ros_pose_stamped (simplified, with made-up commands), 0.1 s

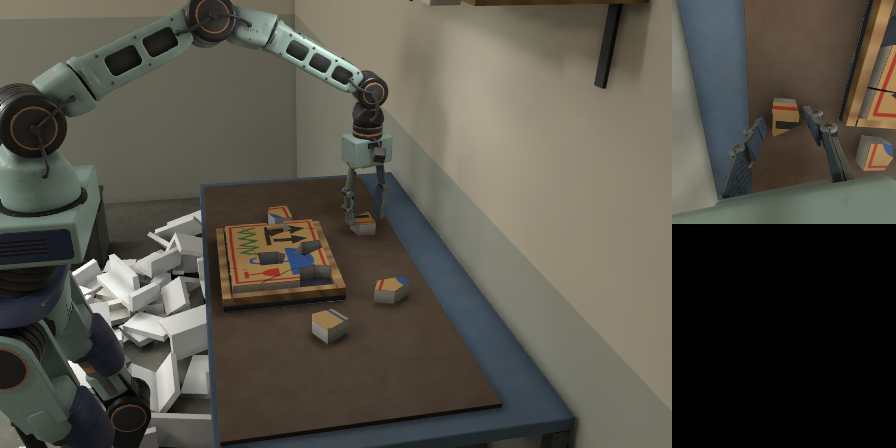R 659 151 55, 0 1 -100, -95 -33 0, 65. Base. Camera 320 -1149 683, 18 88 -44, 98 -20 1
pose: {position: {x: 0.6593, y: 0.1507, z: 0.0552}, orientation: {x: -0.814, y: 0.580, z: 0.002, w: 0.003}}
gripper: {position: 0.0645}
base: {forward: 0.0000, left: 0.0000, turn_left: 0.000}

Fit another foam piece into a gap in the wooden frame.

pose: {position: {x: 0.6595, y: 0.1509, z: 0.0548}, orientation: {x: -0.814, y: 0.580, z: 0.001, w: 0.007}}
gripper: {position: 0.0315}
